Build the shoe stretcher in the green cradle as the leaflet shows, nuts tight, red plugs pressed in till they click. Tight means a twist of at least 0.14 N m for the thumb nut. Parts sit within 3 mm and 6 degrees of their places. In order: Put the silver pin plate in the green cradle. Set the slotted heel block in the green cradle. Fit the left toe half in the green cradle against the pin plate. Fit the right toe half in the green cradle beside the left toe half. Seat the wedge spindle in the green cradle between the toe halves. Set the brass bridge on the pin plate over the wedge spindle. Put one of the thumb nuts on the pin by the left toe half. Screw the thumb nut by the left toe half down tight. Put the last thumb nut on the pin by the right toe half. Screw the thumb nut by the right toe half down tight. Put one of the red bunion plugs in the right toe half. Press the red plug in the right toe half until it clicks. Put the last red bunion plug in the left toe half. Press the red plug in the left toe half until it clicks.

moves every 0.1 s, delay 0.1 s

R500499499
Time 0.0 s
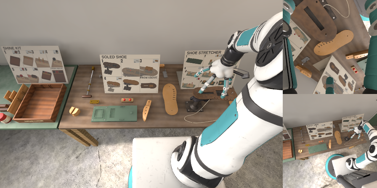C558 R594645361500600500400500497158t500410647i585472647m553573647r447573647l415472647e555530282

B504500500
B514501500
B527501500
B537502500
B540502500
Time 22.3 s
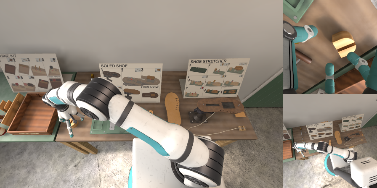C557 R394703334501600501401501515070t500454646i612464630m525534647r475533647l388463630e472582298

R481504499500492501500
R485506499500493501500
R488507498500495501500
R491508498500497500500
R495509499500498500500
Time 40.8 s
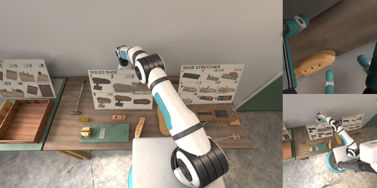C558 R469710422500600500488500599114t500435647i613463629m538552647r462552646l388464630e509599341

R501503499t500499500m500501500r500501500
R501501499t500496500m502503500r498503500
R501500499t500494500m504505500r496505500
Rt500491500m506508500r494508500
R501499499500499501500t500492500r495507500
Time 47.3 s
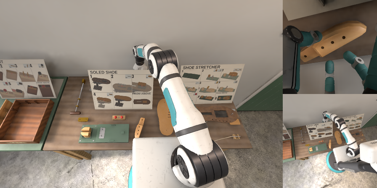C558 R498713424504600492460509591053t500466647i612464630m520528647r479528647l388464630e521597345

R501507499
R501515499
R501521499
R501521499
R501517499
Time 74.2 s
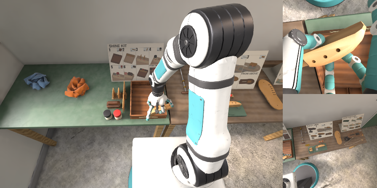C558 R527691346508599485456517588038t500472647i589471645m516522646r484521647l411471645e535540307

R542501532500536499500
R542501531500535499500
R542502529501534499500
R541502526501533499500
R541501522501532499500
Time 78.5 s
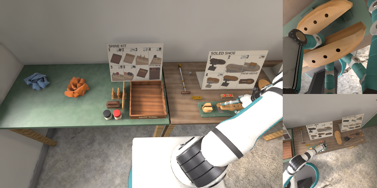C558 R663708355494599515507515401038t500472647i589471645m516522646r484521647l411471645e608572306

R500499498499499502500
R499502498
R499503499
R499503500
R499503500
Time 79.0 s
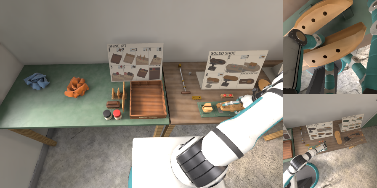C558 R663709354491599512508513401038t500472647i589471645m516522646r484521647l411471645e610574307

R499504499
R499504499
R499504499
R499503499
R499503499
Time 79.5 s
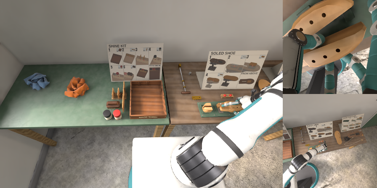C558 R663712355491599512508513401038t500472647i589471645m516522646r484521647l411471645e610576307

R499504499
R499504499
R499503499
R499503499
R499504499m500493498
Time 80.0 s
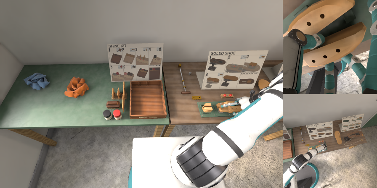C558 R663714355491599512508513401038t500472647i589471645m516522646r484521647l411471645e611578308

R500503499
hold
hold
hold
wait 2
R499499500501499500500
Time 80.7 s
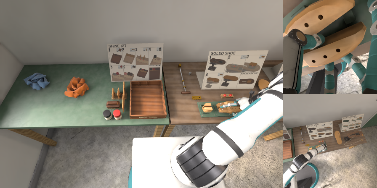C558 R663716355491599512508513401038t500472647i589471645m516522646r484521647l411471645e612579308

R499499500502498501500
R499500499
R500501498501500500500
R499501498
R499500498500502500500
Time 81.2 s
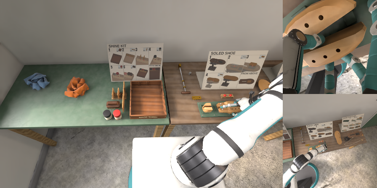C558 R663717355490598514509515402038t500472647i589471645m516522646r484521647l411471645e612579308

R499501499499502502500
R500503499497500505500
hold
hold
R499500499
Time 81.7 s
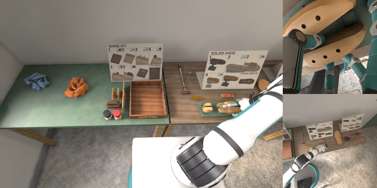C558 R663718355486598512508513401038t500473647i589471645m516522646r484521647l411471645e613582308

hold
Rt500509496m500494498r502493497
R499500498t500503499m500498499r501498499
R499500497t500499500m500501500r500501500
Rm501501500r499501500
R499499498r499501500
R499490499t500500499m501501500r499501500
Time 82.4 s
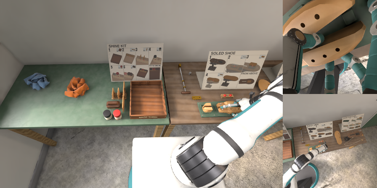C558 R663718354486598512508513401041t500470647i589471645m517523646r484522647l411471645e614582308

R499478499t500498499m502503500r498503500
R497468501500498500500t500497499r498503500
R493464503500496500500t500500499i524492484m499499501r502498500l476492484
R488467510501492499500t500499500m498497500r504495499
R481472517501488499500
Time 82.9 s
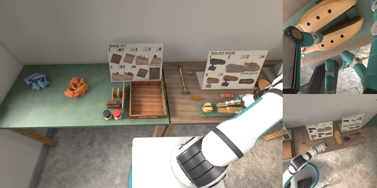C558 R661704355486598511512513402045t500468646i600467639m518524647r483523647l400467639e610574307

R473479522501485499500m497496500
R466485525501483499500m497496500
R457490526502481500500m500501500r501500500
R450492527502480500500t500504499i499500501m499499499r502497499l501500501
R445495527503479499500t500501500i500501500m499499500r500500501l500500499
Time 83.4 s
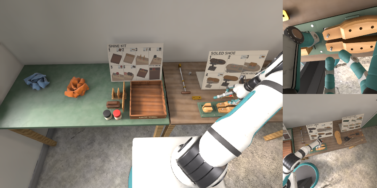C558 R644696368484598509542515410038t500468646i613463629m515521646r486519646l387463629e600565311

R444497527503478499500t500504500i500500499
R446499527503478500500t500503501i501500499r500501501l499500499
R449499530503479501500t500504500
R455499532502480501500t500504500
R460499533502481500500t500501499m499499499r501498499
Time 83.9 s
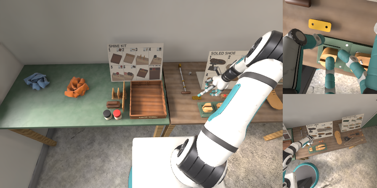C558 R615695384482598507573518435033t500473646i611464631m514519647r487519647l390464631e587561319

R463499537503481501500t500504498i501500499m497496498r503496498l499500499
R465499542503481501500t500502500i502499498m500499500r499500500l498499498
R470500544503481501500t500502500m500499500r501499499
R475500542502482501500t500504499i499500500m498498499r502497498l500500499
R479503537502485501500t500499501i502500498m501501501r499501501l498500498
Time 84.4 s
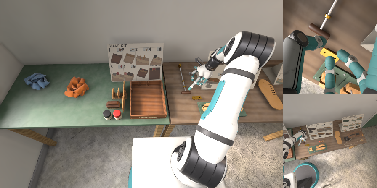C558 R597695405479598504591521465028t500477646i612464630m513517646r488517646l389464631e578568330

R483506531502487501500t500499500i501500499m500501500r499501500
R486510526502488501500t500499501i503499498m502502501r498503501l498499498
R488514523502489501500t500500501r499502501
R489520519502489501500i503499497r499501501l497499497
R492523515502489501500
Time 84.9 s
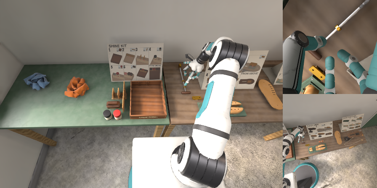C558 R589701421477597501597523488030t500477646i611464631m513518646r487518646l391464633e574582339

R494527510502490501500
R496528506501492501500
R498524503501495500500
R500516501
R500507499
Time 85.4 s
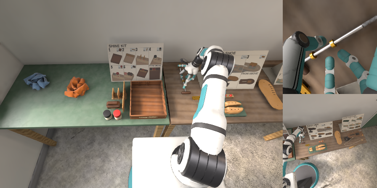C558 R586715425476597499597524503030t500477647i613463629m514518646r486519647l391465632e574598344

hold
hold
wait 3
R501499499
hold
hold
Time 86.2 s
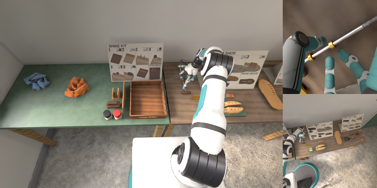C558 R587716425476597499597524503030t500477647i613463629m514518646r486519647l391465632e574599345

hold
R499505499
R499511498
R499515498
R500514500
R500512499
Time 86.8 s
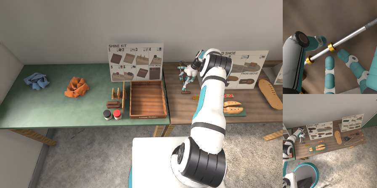C558 R586720425476597499597524503030t500477647i613463629m514518646r486519647l391465632e574602345

R500508499
hold
hold
R499501499t500502500m499500501r501500501
Rt500506500m497497501r503497501
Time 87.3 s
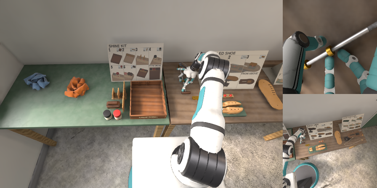C558 R586724425476597499597524503029t500477647i613463629m514518646r487517646l391465632e574606346

hold
Rt500506499m497497500r503497500
Rt500506500m497496500r503496500
Rt500505500m497496500r503496500
Rt500503500m500501500r500501500
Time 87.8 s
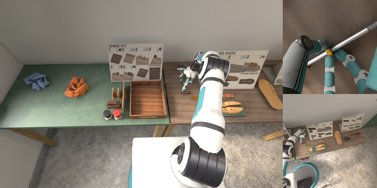C558 R586724425476597499597524503016t500485647i613463629m510513647r490513647l391465632e574606346

Rt500506495i498501502m496496496r504496496l498499498
Rt500513491i494502505m492490493r508490493l501500500
Rt500518488m489486490r511486490l504501503
R500498499i494502505m490487491l506502505
R500492499t500516490i494502505l504502503
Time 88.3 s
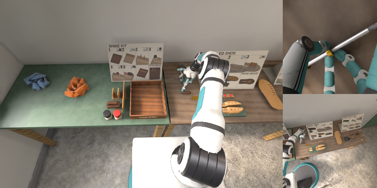C558 R586724425476597499597524503013t500487645i608465633m510512646r491512646l395466636e574606346

R500485499i494502505l502501502
R500479499i494502504m489488491l501500501
R500478499i494502504
R500481499i493502504l501500500
R500487499i493502504r511488490
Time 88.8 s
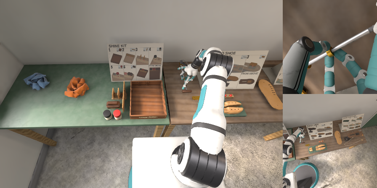C558 R586717425476597500597524503013t500487645i599468640m510512646r490512646l400467640e574600345

R500494499i493502504
Ri494502503m489489491
R500498499
hold
R500496498i498501501
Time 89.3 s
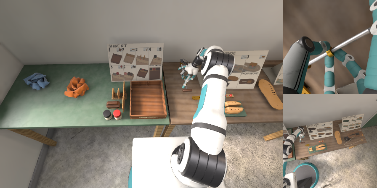C558 R586715425476597499597524503013t500487645i591470644m509512646r490512646l405469643e574598344

R499489496500501500500
R499481493500504500500
R498478485500508500500
R497479476499513500500
R496482467499517501500
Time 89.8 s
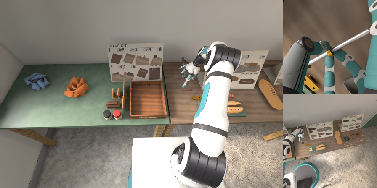C558 R586708421476597501597524495013t500487645i589471645m509512646r490512646l405469643e573589342

R495485460499520501500m488489491r512488491
R493488454499522500500
R493491451499523500500
R496494454499521500500
R499496459499519500500t500515491r513488490
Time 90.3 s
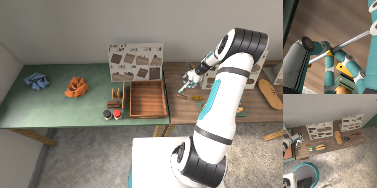C558 R583702398478597510587524458013t500488645i589471645m509512646r490512646l405469643e572566331

R503496462499518500500
R507495464499518501500
R512495467500517501500
R517496470500516500500
R522496473499516500500t500514491m487489491r513488489
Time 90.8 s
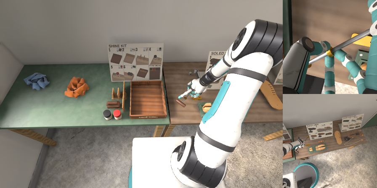C558 R587700380481597517568525431013t500488645i589471645m509512646r490512646l405469643e573555321

R527495475499517501500
R533495477499519501500
R538495480499521500500
R545497482499524500500
R550499482500526500500
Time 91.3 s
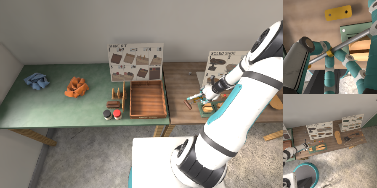C558 R604698369487597521539524411013t500488645i589471645m509512646r491512646l405469643e580551312

R547502484500524500500
R539505487500520500500
R529510490499514500500m486490490r514488489
R520514492500509500500
R510515495500505499500
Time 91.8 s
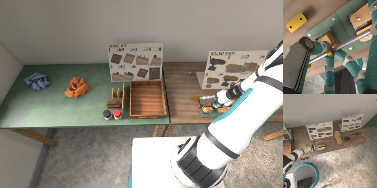C558 R626702362494597524505524403013t500488645i589471645m509512646r490512646l405469643e590554308

R504512498
R500506499
hold
hold
hold
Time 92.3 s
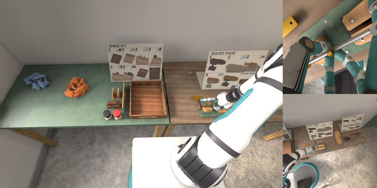C558 R628707361496597524502524403013t500488645i589471645m509512646r490512646l405469643e593558310

hold
hold
hold
R499498500
hold
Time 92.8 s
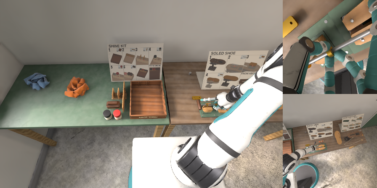C558 R627707361496597524502524403013t500488645i589471645m509512646r490512646l405469643e593558310

hold
Rm485490490r515489489
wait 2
R499499499
R499500499500499500500
R499500499500498500500
hold
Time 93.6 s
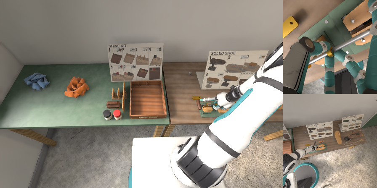C558 R627707362496597524503524403013t500488645i589471645m509512646r491512646l405469643e593558310

R500500499
R500502499
R499502499t500513492r516489488
R499502499
R499502499
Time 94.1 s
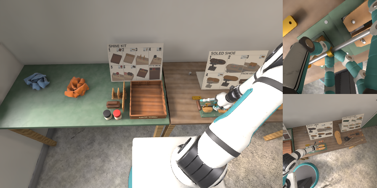C558 R627708362496597524504524403013t500488645i589471645m509512646r491512646l405469643e594559311

R500502499
R500501499
R499501499
R499501499501500501500
R500502499501500502500
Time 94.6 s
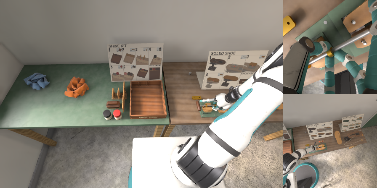C558 R627710362496597524504524403013t500488645i589471645m509512646r491512646l405469643e595560311

R500502499500500503500
R500502499500500503500
R500502498500500503500
R500502498500500504500
R500502499500500504500
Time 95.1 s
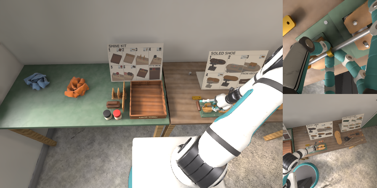C558 R627712361491597524503525403013t500488645i589471645m509512646r491512646l405469643e597563312

hold
R499498499500500500500m484490489r516489488
R499498499500500499500
hold
hold
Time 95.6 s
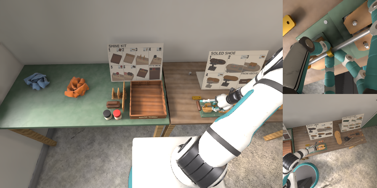C558 R627713361488596524502525403013t500488645i589471645m509512646r491512646l405469643e598564312

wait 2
R499499499t500511494m488489491r513488490l496499497
Rt500505497m493496496r507495496l498499499
Rt500500499m500501500r500501500l499500500
Rt500500499m500501500
Rt500500499m500501500r499501500
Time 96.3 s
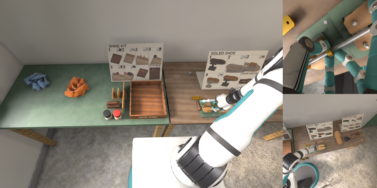C558 R627713362489596524502525403014t500486646i589471645m510513646r490512646l405469643e598564312

Rt500499500r499501500
Rt500497500i504499498m500502499r498502500l497499498
Rt500494500m501504499r497505500
Rt500496500r496505500
Ri502499499r496505501
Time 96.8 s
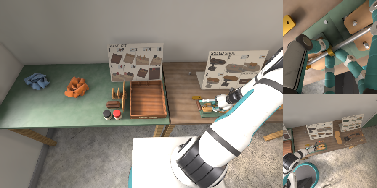C558 R627713362489596524502525403019t500483645i591471644m512515646r490513645l403469642e598564312

Rm501500500r496505502
Rm500499500r495505502
Rr495505502
R499493499r495505503
R499483499
R496474499499495499500r496503503
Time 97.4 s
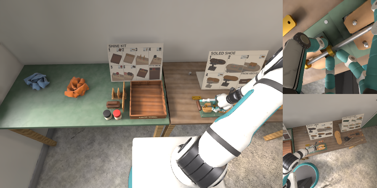C558 R627711361489596524502524403026t500481645i593470643m512516646r487519646l402468641e597563311

R493470499498488499500t500497501i507498496m501502501r499501501l495498496
R488474500497479498500t500496501i512496492r501499500l490497493
R484481500496472497500i514495490m502502501
R481486500496468496500i512496491l490497492
R480490500496466496500i508497494m501501500l493498494
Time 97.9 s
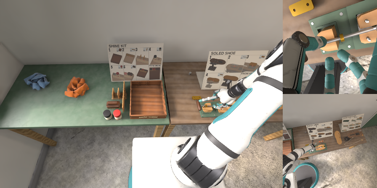C558 R623699361486598516530520407030t500477646i603467637m513518646r485520647l395466636e590555309

R478492500496466495500i506498495l495498495
R478494499497466495500
R477495499498466495500
R477496499499466495500
R477498499500466494500l498499498
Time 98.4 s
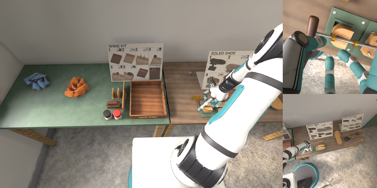C558 R610695361490600501585509448031t500477646i612463630m514519646r485519647l391464633e582551311

R478501499501466494500
R479507499501470495500
R482513498501476496500l496499496
R488515499501484498500
R495513499500493499500
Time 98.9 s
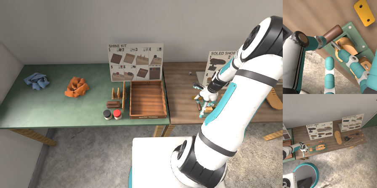C558 R600699361500600500600500500031t500477646i612463629m514519646r485519647l391464632e575549314

R499508499l497499498
R500502499500500500500
Rl496499496
R500499499l498499498
hold
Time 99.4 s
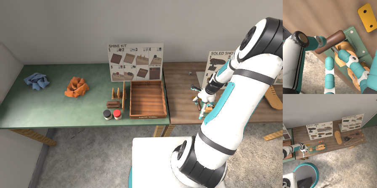C558 R599702361500600500600500504031t500477646i612463629m514519646r485519647l388464630e575551316

hold
hold
R501500499
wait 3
R499507499
R499516498
